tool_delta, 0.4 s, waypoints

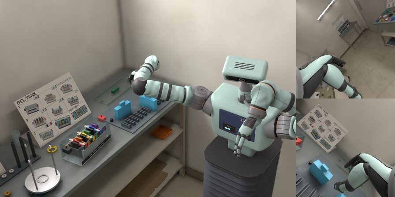R -132 1109 1901, -17 99 -2, -81 -13 57, 32, tips 12 9 104, 12 70 105, 5 37 62. L 300 852 998, 0 100 0, 62 0 78, 81, tips 13 10 103, 18 -89 104, 3 -90 105. Base. Camera 2203, -2 54 84, 100 4 0

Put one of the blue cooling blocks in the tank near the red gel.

R411483499498510505501t500500500i500500500m500500499 L500500500 B500500500
